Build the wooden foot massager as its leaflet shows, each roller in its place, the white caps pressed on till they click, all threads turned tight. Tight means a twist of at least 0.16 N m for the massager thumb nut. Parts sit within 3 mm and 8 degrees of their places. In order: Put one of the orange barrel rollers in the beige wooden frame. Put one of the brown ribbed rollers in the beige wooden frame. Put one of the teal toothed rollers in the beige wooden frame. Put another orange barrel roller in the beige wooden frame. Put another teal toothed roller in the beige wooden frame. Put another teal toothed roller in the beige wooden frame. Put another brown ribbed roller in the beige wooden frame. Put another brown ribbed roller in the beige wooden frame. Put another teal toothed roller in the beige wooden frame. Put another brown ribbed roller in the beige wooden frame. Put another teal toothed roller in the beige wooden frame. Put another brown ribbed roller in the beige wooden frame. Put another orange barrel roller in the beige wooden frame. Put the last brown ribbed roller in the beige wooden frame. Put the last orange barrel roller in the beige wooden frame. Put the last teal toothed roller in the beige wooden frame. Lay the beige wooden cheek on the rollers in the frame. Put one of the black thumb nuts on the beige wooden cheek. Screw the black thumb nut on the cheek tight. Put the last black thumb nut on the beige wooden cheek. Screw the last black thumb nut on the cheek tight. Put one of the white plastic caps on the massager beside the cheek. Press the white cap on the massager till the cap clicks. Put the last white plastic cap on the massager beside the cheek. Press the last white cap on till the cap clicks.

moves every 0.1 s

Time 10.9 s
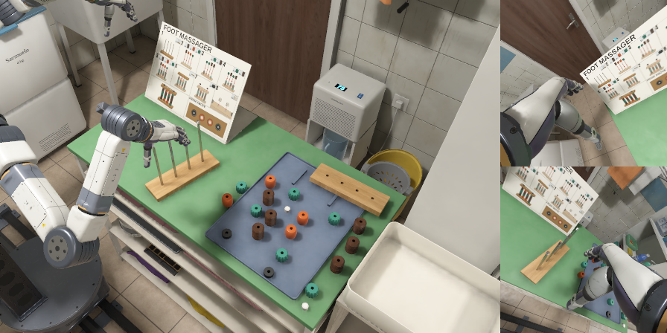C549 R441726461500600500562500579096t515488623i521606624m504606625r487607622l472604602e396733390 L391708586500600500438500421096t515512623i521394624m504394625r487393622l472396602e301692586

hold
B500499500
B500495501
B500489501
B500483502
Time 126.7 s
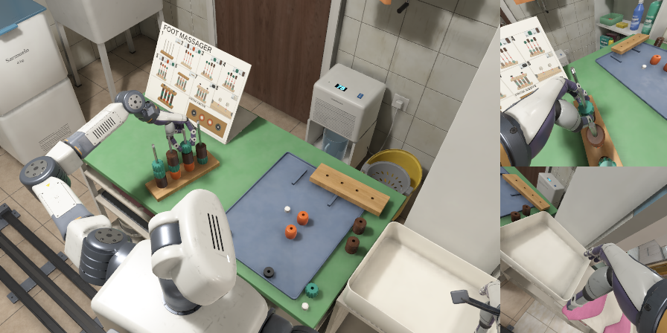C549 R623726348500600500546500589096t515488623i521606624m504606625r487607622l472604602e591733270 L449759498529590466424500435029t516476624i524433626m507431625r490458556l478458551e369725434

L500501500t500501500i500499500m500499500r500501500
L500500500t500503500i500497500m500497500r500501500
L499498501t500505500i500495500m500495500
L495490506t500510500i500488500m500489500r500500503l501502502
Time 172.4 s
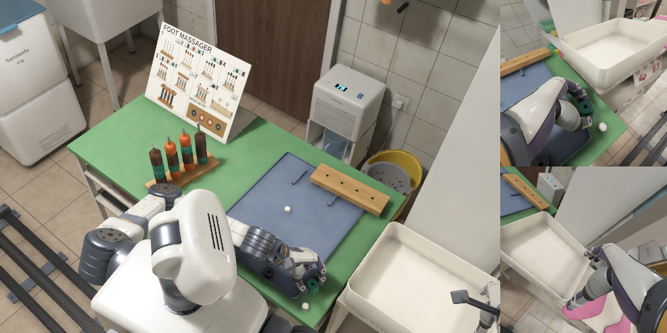C549 R623726348500600500546500589096t515488623i521606624m504606625r487607622l472604602e591733270 L544780392529587459418500442030t515476624i523432625m507432626r490459562l479461556e440757441

L477467532m499506498r500500497l500500498e473473521
L471472542
L467476546t501489498r500499497l500499498
L467477546t501488498i500505499m500506498
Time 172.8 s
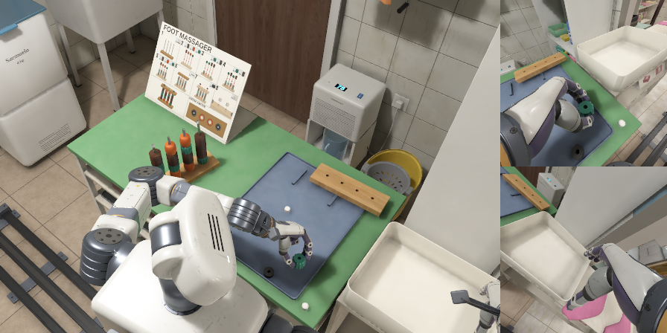C549 R623726348500600500546500589096t515488623i521606624m504606625r487607622l472604602e591733270 L533769406529587459418500442030t515476624i523432625m506432626r490459559l479461553e426747448

L467477546r500499498
L467477547r499499498l500499499
L467477546
L467478547e455473498
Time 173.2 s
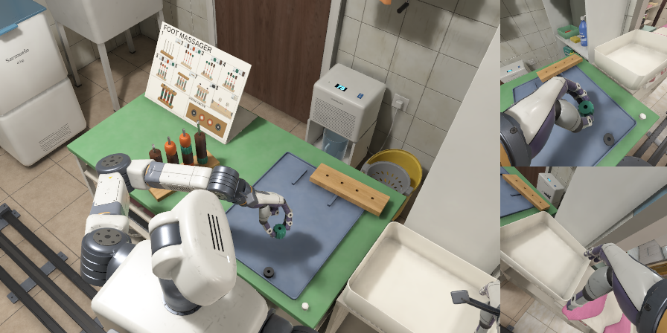C549 R623726348500600500546500589096t515488623i521606624m504606625r487607622l472604602e591733270 L520760424529587459418500442029t515476624i524432625m506432626r490458557l479459552e407738450

L467478546r500499499l500499499
L467477547
L467478547
L467479548
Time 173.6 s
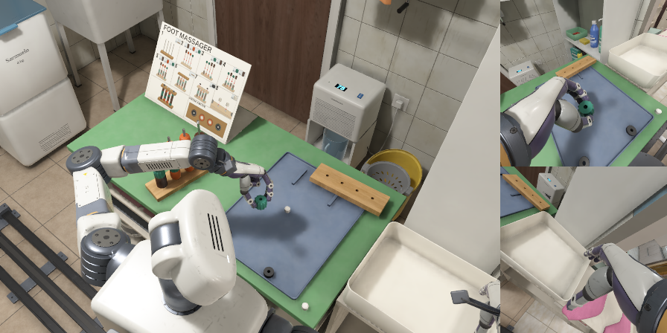C549 R623726348500600500546500589096t515488623i521606624m504606625r487607622l472604602e591733270 L507751442529587459418500442029t515476624i524432625m506432626r490457556l478458551e392729447

L467481548
L466482548
L466484547
L466484548
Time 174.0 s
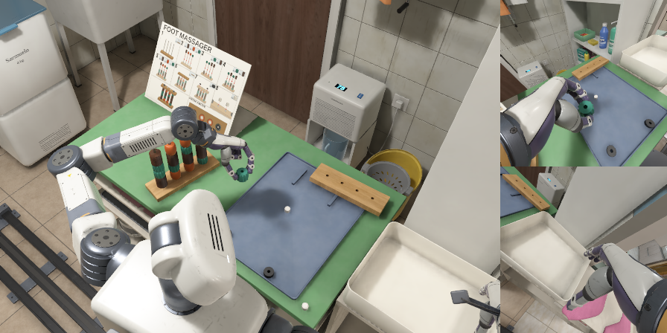C549 R623726348500600500546500589096t515488623i521606624m504606625r487607622l472604602e591733270 L493744461529587459418500442029t515476624i524432625m506432626r490457556l478458551e383725443

L466485548t500488497m500507497
L465485549e494491498
L466485548
L466484548
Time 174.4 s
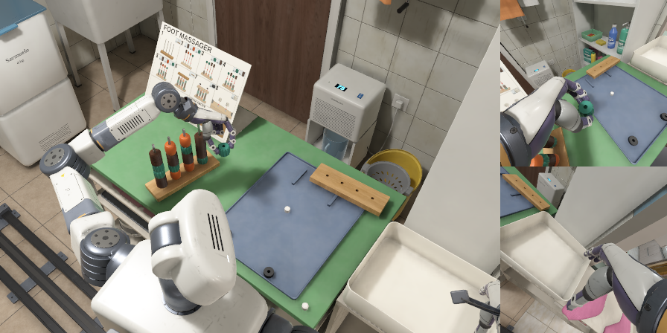C549 R623726348500600500546500589096t515488623i521606624m504606625r487607622l472604602e591733270 L480737479529586459418500442029t515476624i524432625m507432625r490457556l478458551e380722442

L466485548t501487497i499506498
L467485548t501486497
L468486546
L470488542
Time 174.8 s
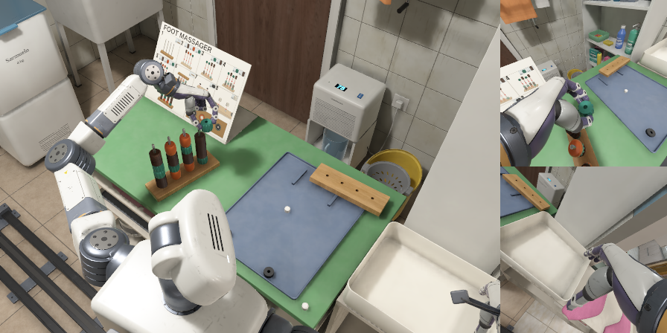C549 R623726348500600500546500589096t515488623i521606624m504606625r487607622l472604602e591733270 L466731498529586459418500442029t515476624i524432625m507432625r490457556l478458551e385720445

L477497531
L486506520
L494508509
L498504503
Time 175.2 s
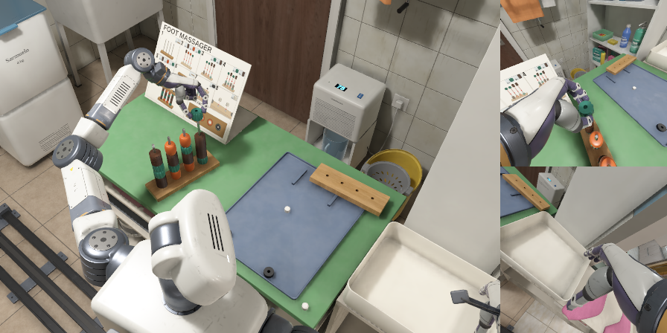C549 R623726348500600500546500589096t515488623i521606624m504606625r487607622l472604602e591733270 L459732507529586459418500443029t515476624i524432625m507432625r490457556l478458551e388719447

hold
hold
hold
L501502500501500501500
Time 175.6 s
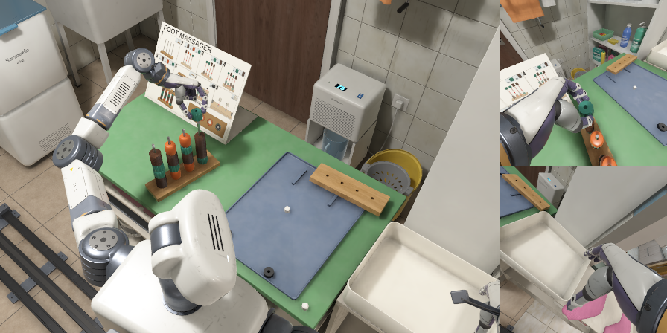C549 R623726348500600500546500589096t515488623i521606624m504606625r487607622l472604602e591733270 L459732507529587459418500442029t515476624i524432625m507432625r490457556l478458551e388719447

L501504499503500501500
L501506499503500501500
L501507499502500501500e495500497
L501509500
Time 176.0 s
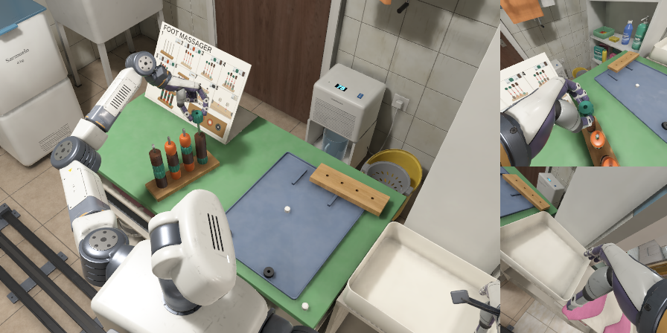C549 R623726348500600500546500589096t515488623i521606624m504606625r487607622l472604602e591733270 L460735507527588462418500442029t515476624i524432625m507432625r490457556l478458551e387720447

L500513500
L500522500
L499530500
L500532500
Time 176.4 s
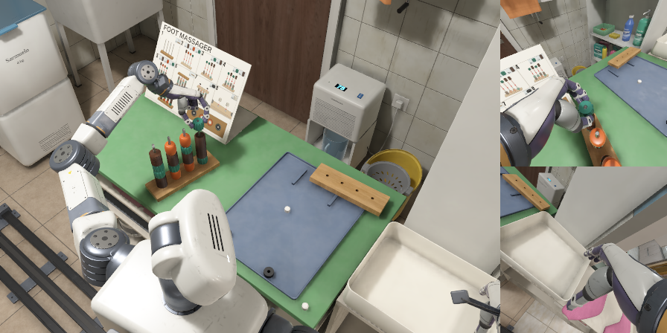C549 R623726348500600500546500589096t515488623i521606624m504606625r487607622l472604602e591733270 L459744507527588462418500442029t515476624i524432625m507432625r490457556l478458551e386722446

L500527500
L500516500
hold
L500500500
hold
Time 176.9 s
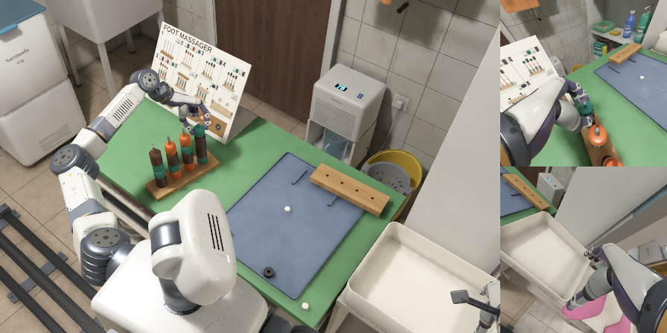C549 R623726348500600500546500589096t515488623i521606624m504606625r487607622l472604602e591733270 L460749507527588462418500442029t515476624i524432625m507432625r490457556l478458551e385725445

hold
L500501500t501493499i500503500m500504499
Lt500501500i500501500m500501500
L500500500t500502500i500498500m500498500
L500496500t500504500i500496500m500496500
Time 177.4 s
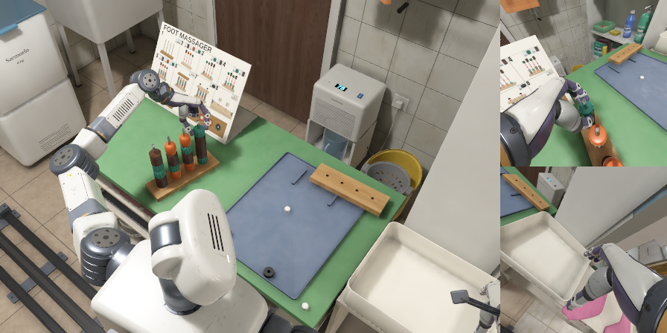C549 R623726348500600500546500589096t515488623i521606624m504606625r487607622l472604602e591733270 L460750507527588462418500442032t515478624i524432625m507431625r490457556l478458551e385725445

L500488500t500509500i500489500m500488500r500501502l500501501
L500477500t500521500i500477500m500477500r500503503l501503503
L501464500t501526500i500473501m500470500r500502506l501502505
L505458499t500522500r500501504l500501504e506482505
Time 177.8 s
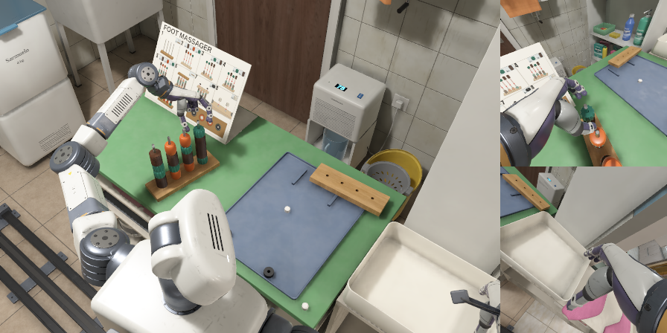C549 R623726348500600500546500589096t515488623i521606624m504606625r487607622l472604602e591733270 L460742507527588462418501442071t514495625i524409626m507409626r490460559l479461554e386723446

L521470494500498501500t501515499r500500503
L538488489500496502500i500496499r500500502l500499503
L552507486501496502500r500500502
L556516487501495502500r500500502l501500502
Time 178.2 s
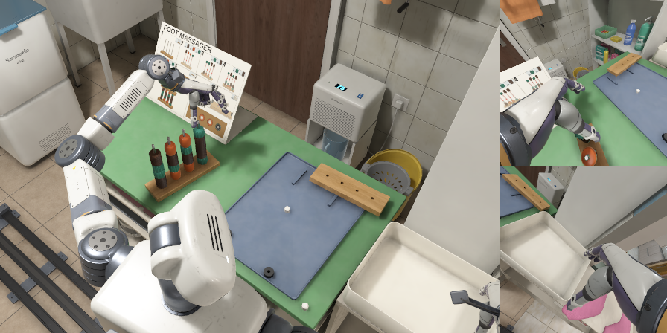C549 R623726348500600500546500589096t515488623i521606624m504606625r487607622l472604602e591733270 L472735504527589464421499439096t515510624i524399626m507397625r490460563l478460557e391720448

L558521486501495502500t500499500r500500502l500500501
L558521485501495502500t500499500r500500502l500500501e526505509
L558520485501495501500r500500502l500500501e528503509
L557520485501495501500
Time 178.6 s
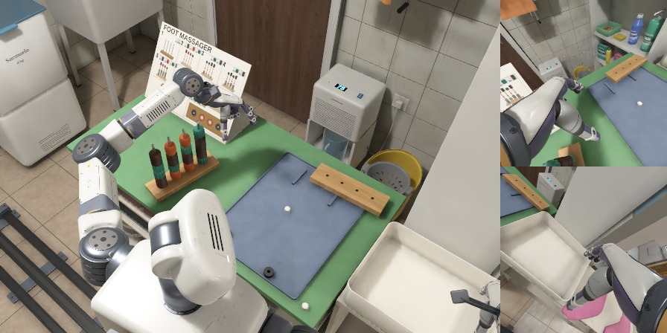C549 R623726348500600500546500589096t515488623i521606624m504606625r487607622l472604602e591733270 L495743499527590466425497434096t515509624i524398625m507397625r490460565l478460559e400722452

L557520485501495502500
L558521485501495502500
L558520486501495502500
L558520486501495502500
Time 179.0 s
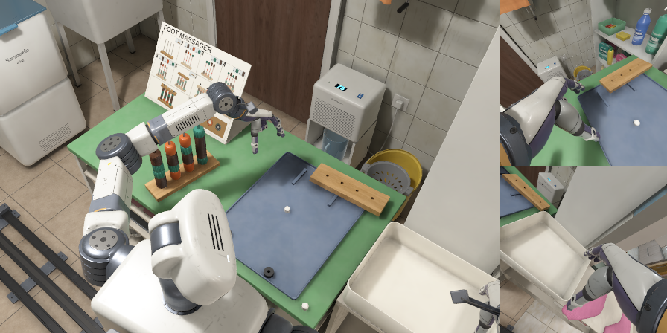C549 R623726348500600500546500589096t515488623i521606624m504606625r487607622l472604602e591733270 L517751494526591469429496429096t515509624i524398625m507397625r490460566l478460559e415725454

L558520485501495502500
L557521485501495502500e547501499
L558521485501495502500
L558520486501495502500
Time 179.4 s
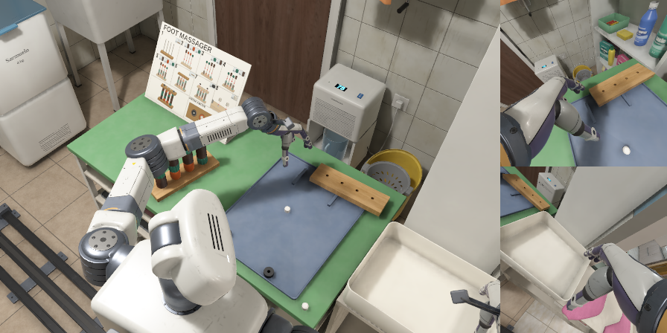C549 R623726348500600500546500589096t515488623i521606624m504606625r487607622l472604602e591733270 L540759488525592471434495425096t515509624i524398625m507397625r490460566l478460559e434725455

L558520485501494502500
L557520486501494502500
L558520485501495502500
L556521486501495502500
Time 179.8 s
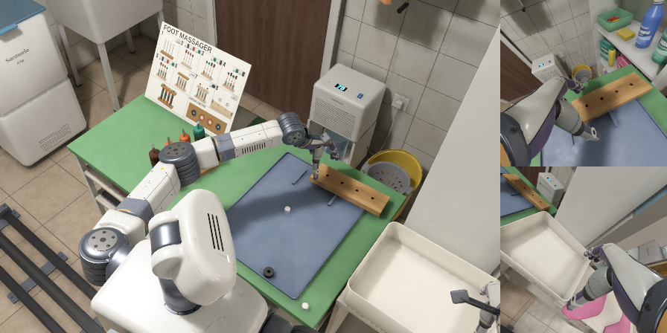C549 R623726348500600500546500589096t515488623i521606624m504606625r487607622l472604602e591733270 L562767483525593473440493420096t515509624i524398625m507397625r490460566l478460559e457727449

L552523486501495502500e561493469
L544526489501495502500e555492465
L528526494
L513526497
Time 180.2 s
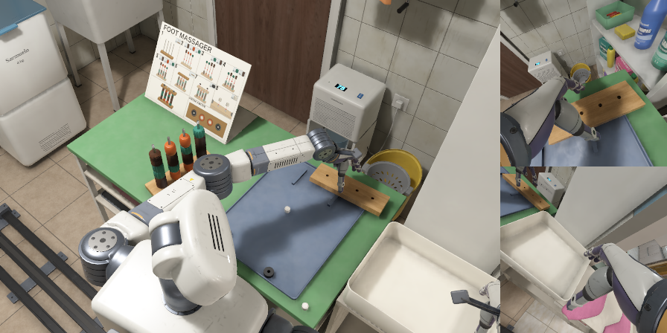C549 R623726348500600500546500589096t515488623i521606624m504606625r487607622l472604602e591733270 L580776478524594475444492417096t515509624i524398625m507397625r490460566l478460559e479725436

L502517501
hold
hold
L500500500
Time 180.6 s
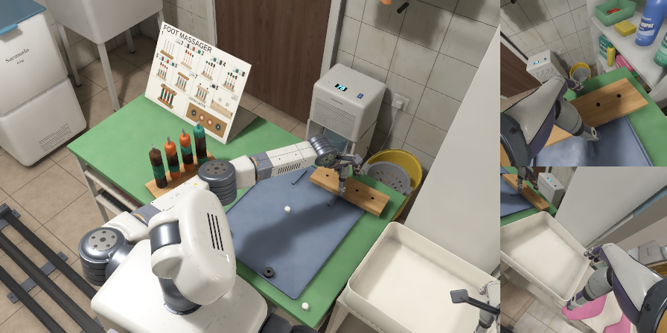C549 R623726348500600500546500589096t515488623i521606624m504606625r487607622l472604602e591733270 L580781479524594475445492417096t515509624i524398625m507397625r490460566l478460559e481727434

hold
L501505500t500493501i500505500m500505500
L502512500501500499500
L503516499t499494500i500505500m500505500
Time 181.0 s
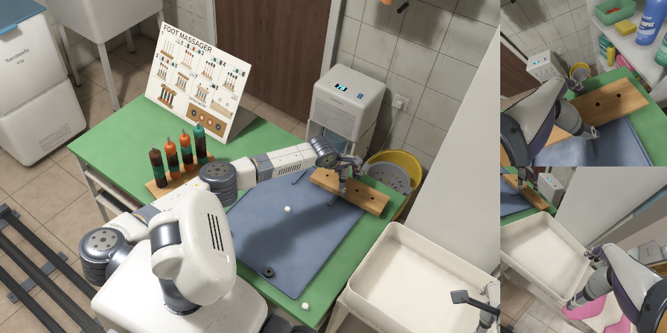C549 R623726348500600500546500589096t515488623i521606624m504606625r487607622l472604602e591733270 L581782479524594476445493417087t516504625i524402626m507401625r490460566l478460559e481728433

L502515498t499496500i500504500m500505500
L501509499t500496500i500505500m500505500
Lt500495500m500505500
Li500499500m500505500
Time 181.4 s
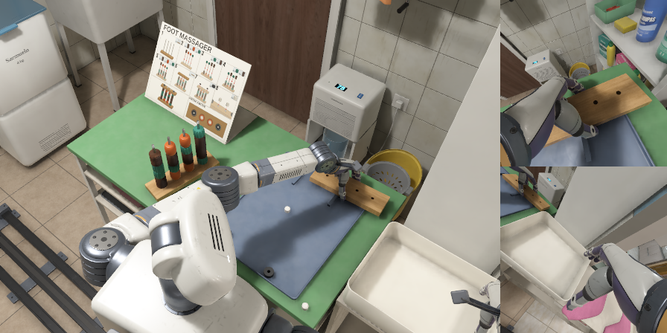C549 R623726348500600500546500589096t515488623i521606624m504606625r487607622l472604602e591733270 L581786478525594476444494417078t515499624i524406625m507406625r490460566l478460559e482730432

L500501500t500499500i499501500m500501500
Lt500489501i499507501m500505500r500500499l501500499
Lt501477500i499513501m499511500r500500497l500500497
Lt501469498i499515501m499515499l501500497
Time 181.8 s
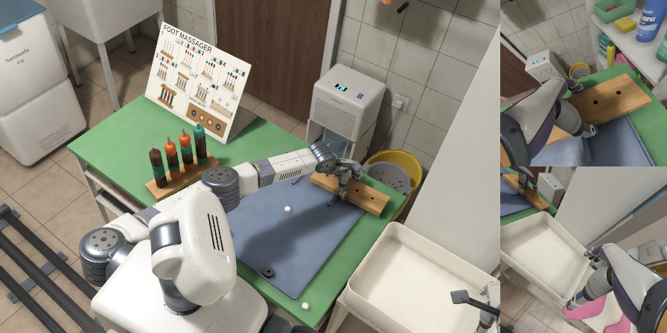C549 R623726348500600500546500589096t515488623i521606624m504606625r487607622l472604602e591733270 L581787478525594476445494417075t515497625i524407626m506407625r490460564l479460557e483730431

Lr500500497
Li499515500m500515498r500500497l501499498
Ll500500498
Lr500500497l500500498
Lr500500497l500500498
L500495500
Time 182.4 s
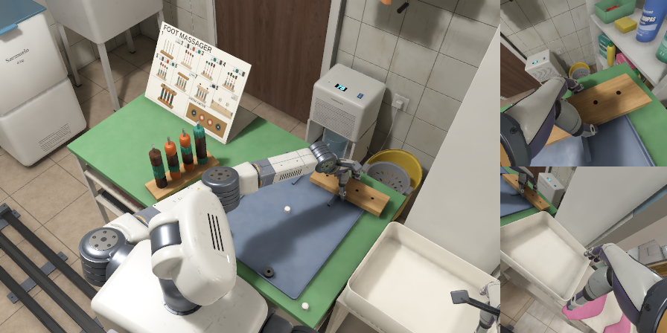C549 R623726348500600500546500589096t515488623i521606624m504606625r487607622l472604602e591733270 L581787478525594476444494417074t515497625i524408626m507408625r490460560l479460554e483730431

L500485500r500499497l500499498
L495472501500499500500
L485463501500496500500
L469461502501492500500r500499499l500499499e452485538
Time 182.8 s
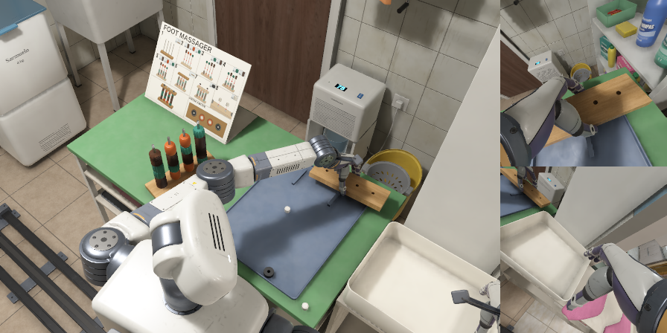C549 R623726348500600500546500589096t515488623i521606624m504606625r487607622l472604602e591733270 L579778479525594477446493416074t515497625i523408626m507408625r490459557l478459552e477727437

L455468501501489500500e443484540
L446474502501486500500
L443478501500485500500r499498499
L443478502500485500500
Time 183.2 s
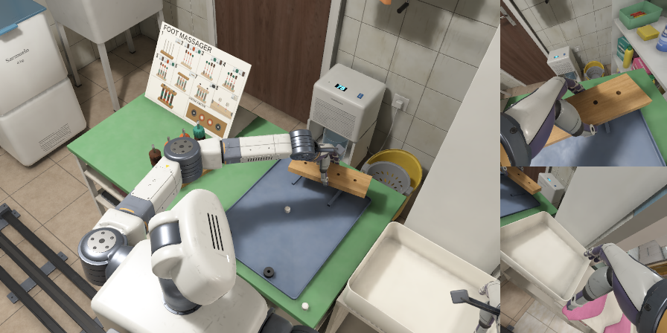C549 R623726348500600500546500589096t515488623i521606624m504606625r487607622l472604602e591733270 L561768479529594483462495408074t515497625i523408626m507408625r490458556l478458551e454722451

L444477502500485500500e450488516
L444477502500485500500e451487512
L444478502500485500500e453487509
L443478502500485500500
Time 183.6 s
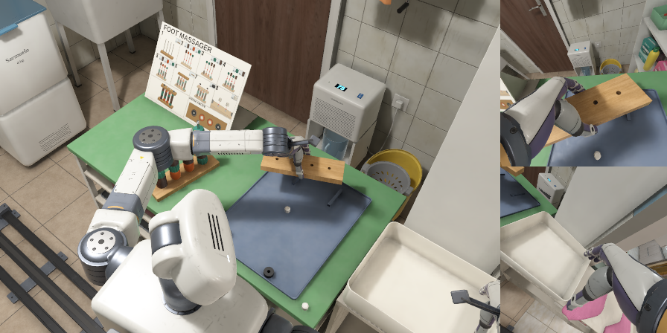C549 R623726348500600500546500589096t515488623i521606624m504606625r487607622l472604602e592733270 L539759480533594490482496402074t515497625i523408626m507408625r490457556l478458551e435717456

L443478502500485501500
L444476502500485500500
L445478501500486500500e459488498
L444478502500485500500e459487497
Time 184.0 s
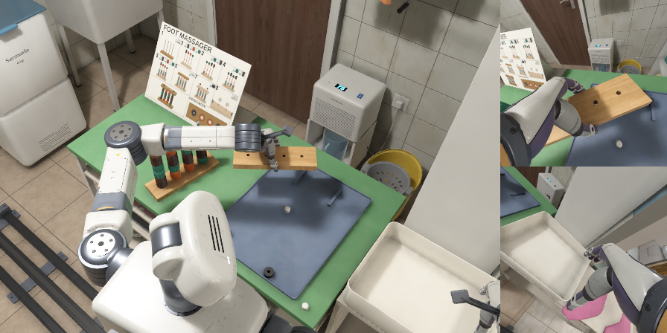C549 R623726348500600500546500589096t515488623i521606624m504606625r487607622l472604602e592733270 L517751481534594498502497400074t515497625i523408626m507408625r490457556l478458551e417714456

L444477502500485501500
L444479502500485501500
L445477503501485501500
L445479503501485500500
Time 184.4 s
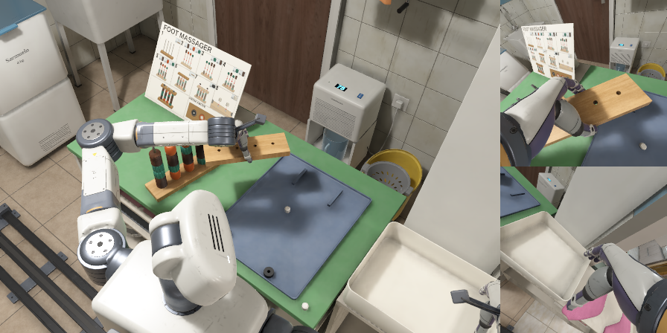C549 R623726348500600500546500589096t515488623i521606624m504606625r487607622l472604602e592733270 L495743481534594506522498402074t515497625i523408626m507408625r490457556l478458551e402710453

L444479504500485500500e463491487
L443480508500485500500e463491485
L444482511500485501500e465492484
L444486514500485501500e467497483
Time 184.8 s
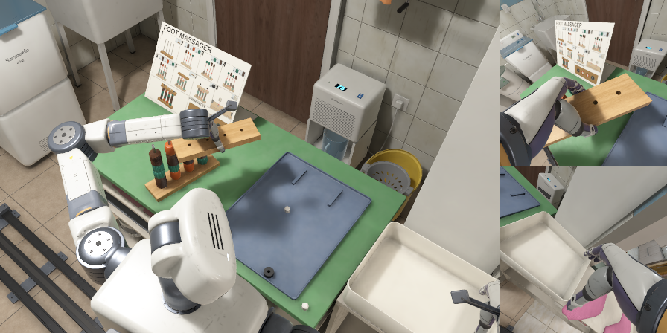C549 R623726348500600500546500589096t515488623i521606624m504606625r487607622l472604602e591732270 L473735484532594513541499409074t515497625i523408626m507408625r490457556l478458551e387707447

L445487516501485501500e469497482
L447488518501485501500e471496482
L450489517500486501500
L459495513500489500500
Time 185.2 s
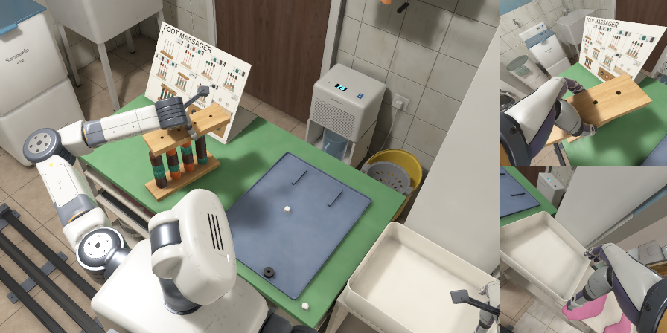C549 R623726348500600500546500589096t515488623i521606624m504606625r487607622l472604602e591733270 L452731491528594520559500419074t515497625i523408626m507408625r490457556l478458551e375706440

L473504509501492500500
L486509504
L495505502500498501500
hold
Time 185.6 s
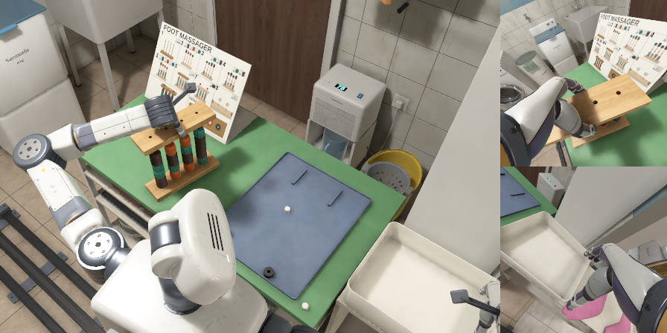C549 R623726348500600500546500589096t515488623i521606624m504606625r487607622l472604602e591733270 L444733493526594522564500424074t515497625i523408626m507408625r490457556l478458551e371707437

hold
hold
L501503500
L501507500
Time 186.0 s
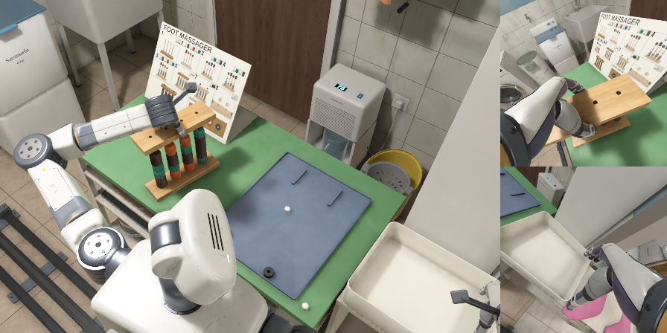C549 R623726348500600500546500589096t515488623i521606624m504606625r487607622l472604602e591733270 L444733493526594522565500424074t515497625i523408626m507408625r490457556l478458551e372707437

L501509500
L501508500
L500508500
L500509500
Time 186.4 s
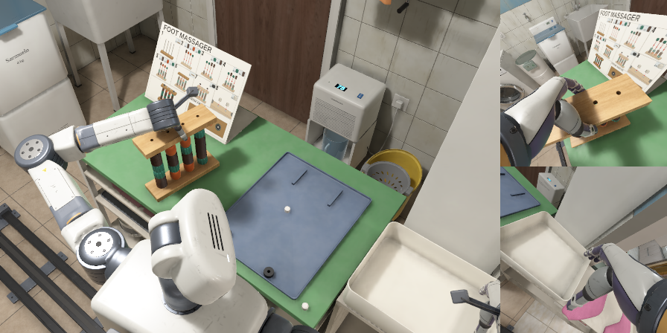C549 R623726348500600500546500589096t515488623i521606624m504606625r487607622l472604602e591733270 L445737493526594522565500424074t515497625i523408626m507408625r490457556l478458551e371709437

L500511500
L500513499t503470497i500514500m499515499
L500514499
L500515499
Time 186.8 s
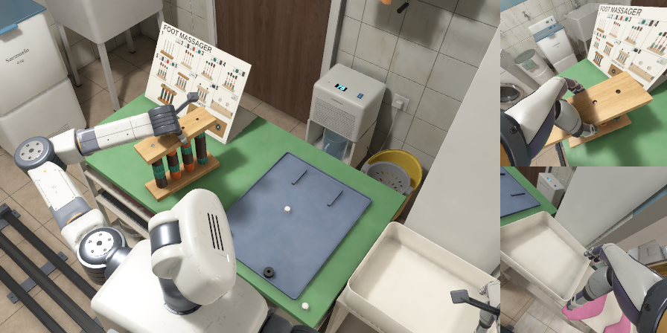C549 R623726348500600500546500589096t515488623i521606624m504606625r487607622l472604602e591733270 L445742493526594522565500424074t515496625i524407625m506407625r490457556l478458551e371710436

L500510500
hold
hold
hold
L500499500
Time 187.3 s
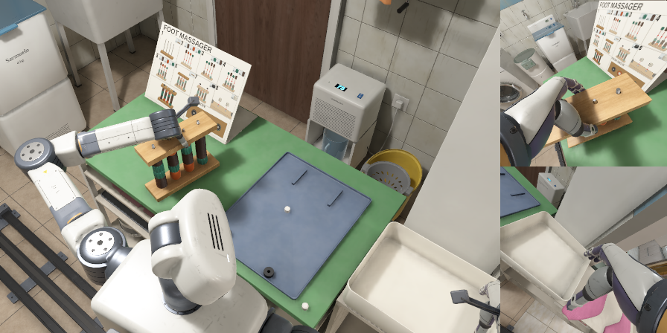C549 R623726348500600500546500589096t515488623i521606624m504606625r487607622l472604602e591733270 L445745493526594522565500424074t515496625i524407625m506407625r490457556l478458551e371711436

L500500500t501478499i499511501m499512499
Lt500493500i500504500m500504500
Lt500501500i500499500m500499500
Lt500503500i500497500m500497500
L500500500t500504500i500495500m500495500
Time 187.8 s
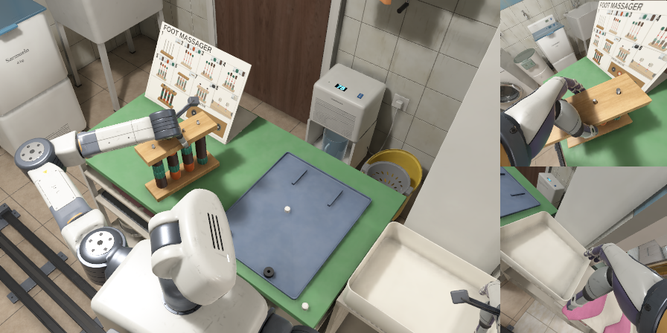C549 R623726348500600500546500589096t515488623i521606624m504606625r487607622l472604602e591733270 L445745493526594522565500424079t515499624i524405625m506406625r490457556l478458551e371711436

Lt500507500i500494500m500493500r500502504l501502503
Li500497500m500497500r500501504l500501503
Lt500503500r500502507l501502505
Li500501500l500501503
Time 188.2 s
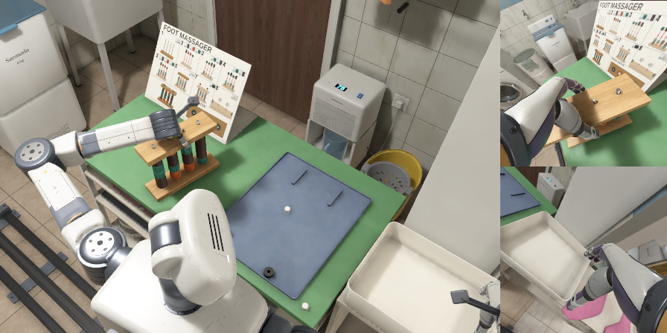C549 R623726348500600500546500589096t515488623i521606624m504606625r487607622l472604602e591733270 L445745493526594522565500424090t515506624i524400625m506401625r490459560l478460555e371711436

Lr500500504
L500498500r500500502l500500502
L500491500r500500502
L500483500
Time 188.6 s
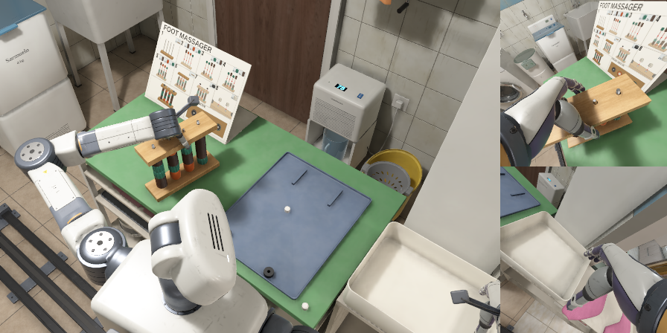C549 R623726348500600500546500589096t515488623i521606624m504606625r487607622l472604602e591733270 L445744493526594522565500424089t515505625i524401625m506401625r490459564l478460558e371711436

L500478500r500500502l501500502
L500479499
L500486500
hold
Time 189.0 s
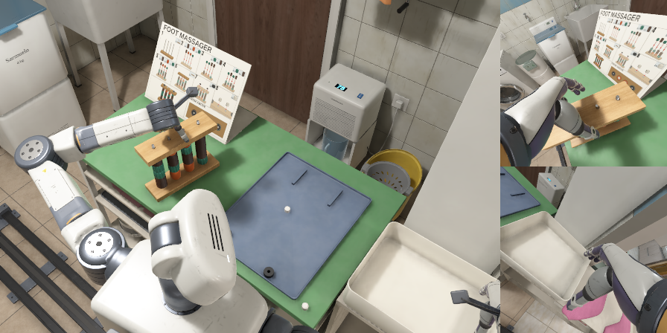C549 R623726348500600500546500589096t515488623i521606624m504606625r487607622l472604602e591733270 L445736493526594522565500424089t515505625i524401625m506401625r490459566l479461559e371709437

hold
hold
L506496492499502501500t500489500i500512500m500512500
L513492482498504502500t500488500
L522489469497508504500i500512500m500512500e511490508
